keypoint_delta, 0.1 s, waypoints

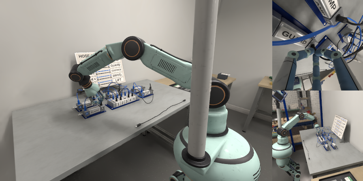R -228 387 815, 34 83 43, 46 -55 70, 5, tips 0 -19 147, 6 -3 141, -5 -3 142. Base. Camera 1321, 1 36 93, 100 -3 0

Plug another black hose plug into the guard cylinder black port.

R499499500504496503499502496t500501500i496503499m504503498 B500501500
